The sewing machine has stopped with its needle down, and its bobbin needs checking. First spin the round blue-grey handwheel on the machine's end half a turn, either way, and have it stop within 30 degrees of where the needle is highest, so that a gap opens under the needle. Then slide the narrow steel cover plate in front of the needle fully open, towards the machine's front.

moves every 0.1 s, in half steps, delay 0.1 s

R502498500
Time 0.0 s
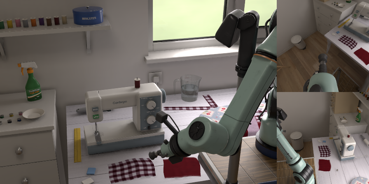C524 R508642455432560542539481590040e603553477

R508484495498502500500
R519462489492506497500
R529434484488510497500
R538410479482514497500
R544392475478518495500
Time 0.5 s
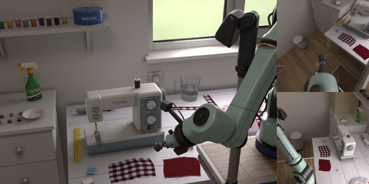C524 R514629452436565541545489589040e608548485

R546380475476520492500
R545374481475522490500e531474546
R541370489471522490500e529478544
R532372502469524490500
R525372518467526488500
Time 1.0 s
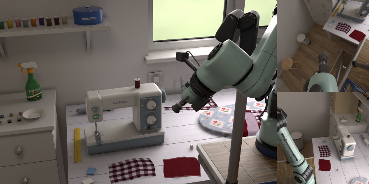C524 R525594448450580533562507578040e616541499

R510384537465528486500
R492400556465528486500
R475422576465528488500
R461444594465528490500
R451470607468530492500
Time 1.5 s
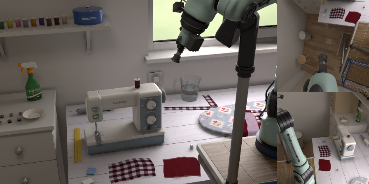C524 R521569466467593513582521554040e616538510

R444498614472530494500
R446520619474530498500
R452536617478528498500
R460548616482524499500e493500514
R468558614484522499500
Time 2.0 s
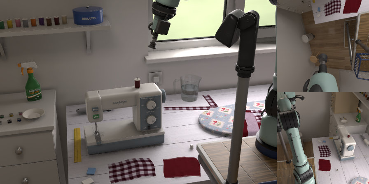C524 R507576499471596499593528524040e613538517

R478564613482524499500
R484566615482524499500
R492566614484522501500
R500568614484520503500
R510568615482520503500
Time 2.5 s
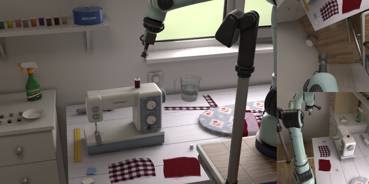C524 R503595531470595489595530499040e610538522

R516566615482520503500
R522564614482522503500e475506512
R528564612482522505500e469508514
R535564609480520505500
R542564611480522505500
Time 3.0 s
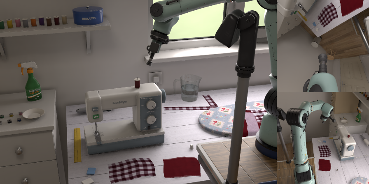C524 R510614563464590478592530474040e603539527

R549562608479522507500
R553562604479520507500
R557564602475520508500
R559564600473520512500e447528565
R561564598473522516500e446534579
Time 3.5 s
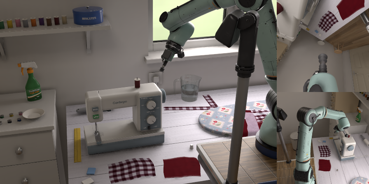C524 R525632593451580467581529449040e590545542

R560566596471522518500
R558566594468522522500
R550566586468524526500
R543564575470524528500
R536564565470522528500e486572613
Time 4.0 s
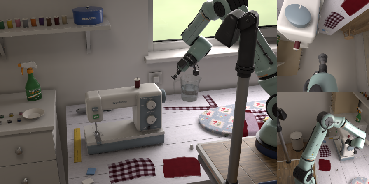C524 R539651618427556460561526425040e582559572

R528564556468520526500
R519564549468522526500
R509562541468522528500
R500562534468520528500
R490556529470520528500e507582573
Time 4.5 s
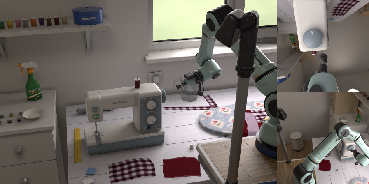C524 R543669632409522464539513409040e583581599

R482548523472518524500
R481536515477514518500
R481526509483512515500
R486514503489508509500
hold
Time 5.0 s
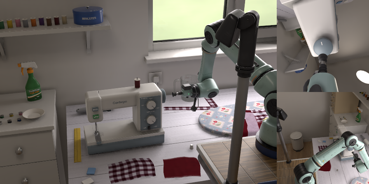C524 R538679636403500474526500403040e584595610

R500498498
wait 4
R500496496
hold
hold
R498496496
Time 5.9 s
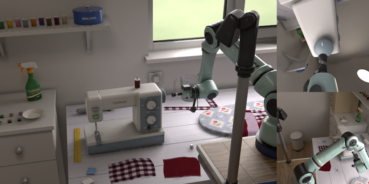C524 R538679636403500474526500403040e584595610

R485496491
R471494488
R463494487
R465496488502500500460
R471496488
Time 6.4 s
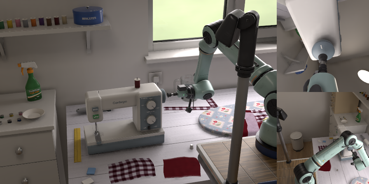C524 R531678633403500474526500403040e581594607

R479496491
R486498495
R492498497
R492498497
hold
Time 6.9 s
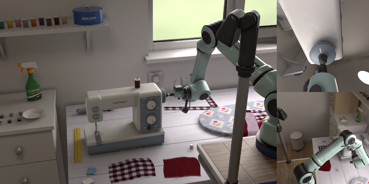C524 R528678632403500474526500403000e580594607

hold
R494498498476500494500e496502498
R494498498451500487500
R494498498429500481500
R494498498413500476500
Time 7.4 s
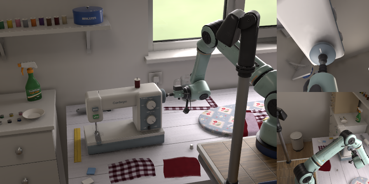C524 R528678632403500474524467409000e581594607

R494498498404500473500e510500505
R494498496402500473500e506500504
R494498496400500473500e510500507
R494498496400500473500e512500507
R494498496400500473500e512500507
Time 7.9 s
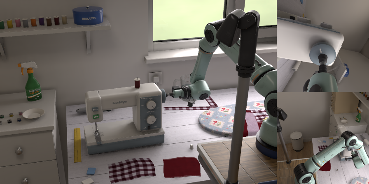C524 R527678632403500474506403475000e584593609

R494498496400500473500e512500507
R494498496402500473500e512500507
R494498496400500473500e510500507
R496498496400500473500e510502505
R496498496402500473500e510500505
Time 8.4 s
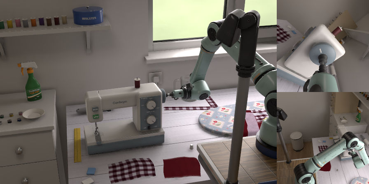C524 R527678632403500474483425564000e588593611

R496498496404500473500e510500505
R496498496405500475500e508500505
R496498496421500479500
R496496496441500484530
R496496496466500492500
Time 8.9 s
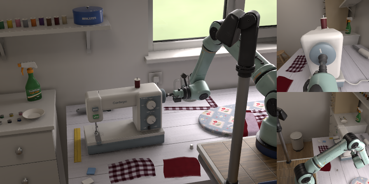C524 R527678632403500474474496597000e590593612

hold
hold
hold
hold
R512498499498502498500
R528498500496506494500
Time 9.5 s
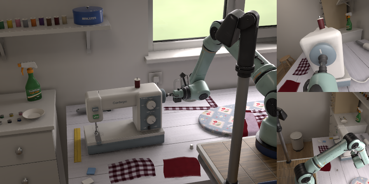C524 R528678632403500475475502597040e591593612

R543498493497510488500
R552498477499514480500
R550500449500514472500e503442462
R537502422500510468500e492434447
R516504407502504466500e482436439
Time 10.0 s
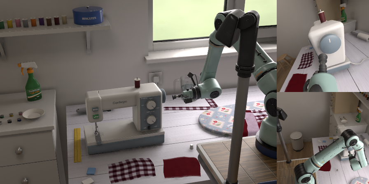C524 R540678622403520486487507599040e593580604

R501506400508498464500e473440430
R483508405514492467500
R466510415518488469500
R453512431522484473500
R444514442524482478500
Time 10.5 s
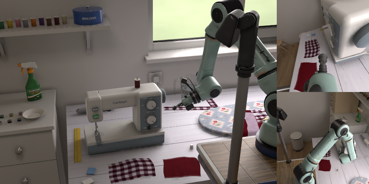C524 R533681598415550484480498598040e584567586

R437514452525482480500
R435514457527484480500
R432514463529486482500
R430514469531486484500e456500445
R428516473531486484500e454506445
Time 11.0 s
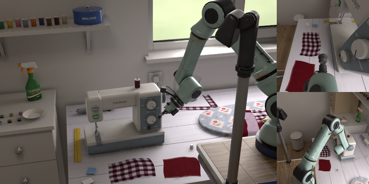C524 R517686588427566487465480592040e575565575

R425516477531488484500
R423518481533492484500
R421520485535492486500
R417522488535494486500
R416522492533496486500
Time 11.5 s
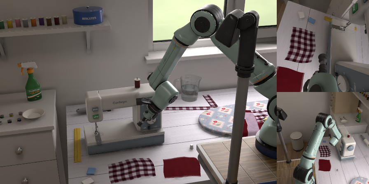C524 R492692583439579505451457576040e559571559

R424520497531498488500e454538463
R436520502527502492500e445542432
R438522504525504492500e430558379
R427524507527504492500
R417524510531506492500
